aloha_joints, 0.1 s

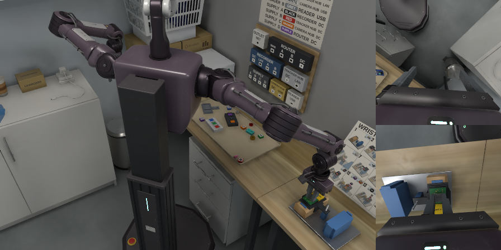R joints 82 132 -118 93 -55 4 90, 43 -635 841, 0 0 -100, 64 77 0, 15. L joints -30 116 11 108 -63 15 121, 410 422 975, 0 0 -100, 0 100 0, 110. Torso joints 768. Base. Camera -907 -447 1864, 74 27 -62, 33 -94 -1
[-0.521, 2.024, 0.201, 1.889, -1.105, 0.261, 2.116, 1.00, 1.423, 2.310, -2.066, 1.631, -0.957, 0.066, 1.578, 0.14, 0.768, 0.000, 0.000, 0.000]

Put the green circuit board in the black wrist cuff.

[-0.522, 2.025, 0.201, 1.889, -1.104, 0.261, 2.116, 1.00, 1.427, 2.307, -2.075, 1.629, -0.951, 0.064, 1.578, 0.00, 0.768, 0.000, 0.000, 0.000]
